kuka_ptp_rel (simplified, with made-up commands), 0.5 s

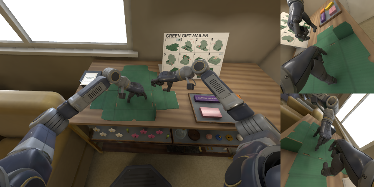R joints 49 63 -70 79 100 -68 -54, 538 -136 79, 8 26 -96, 29 92 27, 28, tips 16 17 107, 16 77 107, 6 44 74, -10 41 66, -21 39 60. L joints 23 60 -70 76 77 -67 -37, 516 -11 15, 1 -1 -100, -20 98 -2, 66, tips 16 10 123, 16 -98 126, 6 -44 75, -10 -40 66, -21 -39 60. Torso joints 479. Base. Head -3 50. Camera 108 -4 556, 64 -3 -77, -5 -100 0

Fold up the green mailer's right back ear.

R: PTP_REL {A1 -17.15, A2 5.30, A3 3.15, A4 -32.12, A5 0.44, A6 -1.25, A7 -13.91}
R: GRIP(28.8)
L: PTP_REL {A1 0.03, A2 0.04, A3 0.00, A4 0.14, A5 -0.02, A6 -0.05, A7 0.11}
L: GRIP(50.7)
L: SET_index({index_x 0.5, index_y -1.1, index_z -0.2})
